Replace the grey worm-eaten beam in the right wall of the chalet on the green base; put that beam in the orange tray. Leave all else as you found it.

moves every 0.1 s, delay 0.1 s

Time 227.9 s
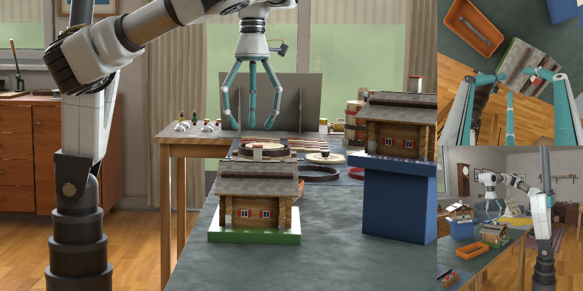C509 R519551642500600493491493401052t500484699i535520699m465520700e501479560

R497488505
R499494503501500500500
hold
hold
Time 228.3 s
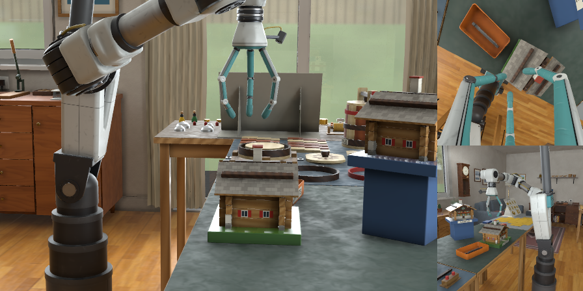C509 R518546644500600500491500400052t500484699i535520699m465520700e499479558

Rt500485500i513508500m487508499
Rt500477503i524514500m476514500
Rt500472504i524514499m476514499
Rt500472502i517510499m483510499
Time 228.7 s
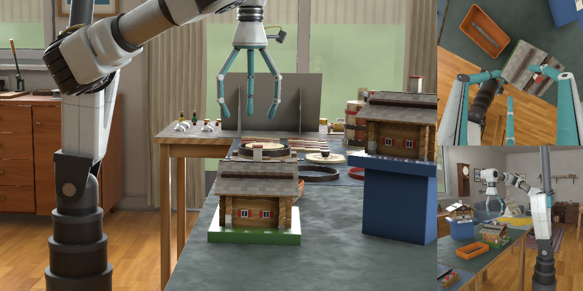C509 R518546644500600500491500400092t500465701i553531700m447531700e499479558

Rt500476499i512507500m488507500
Rt500480497i509505500m491505500
Rt500486497i505503500
Ri502501500
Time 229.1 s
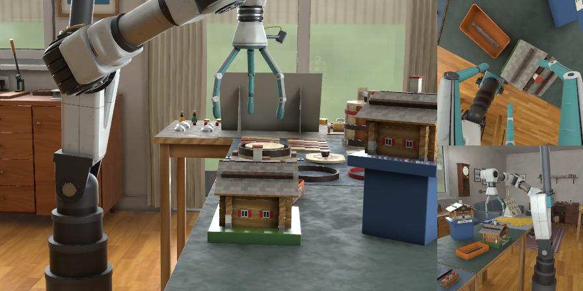C509 R518546644500600500491500400137t500434701i569540699m431540699e499479558

hold
Rt500499500
hold
hold
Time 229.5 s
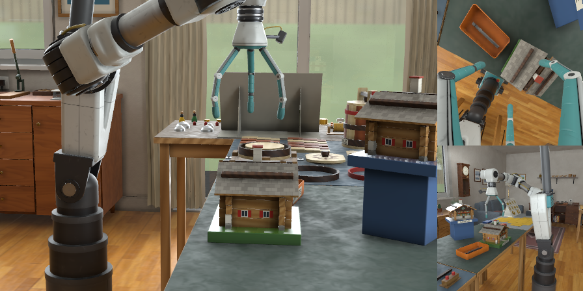C509 R518546644500600500491500400142t500429699i570541699m430540699e499479558

hold
hold
hold
hold
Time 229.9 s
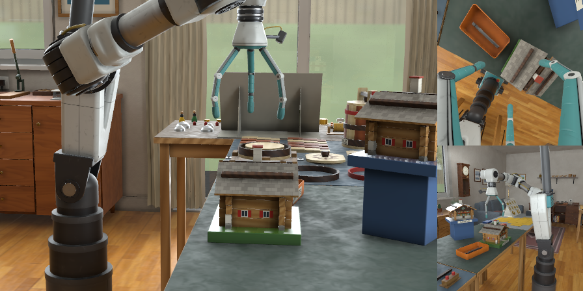C509 R518546644500600500491500400142t500428699i570541699m430540699e499479558

done
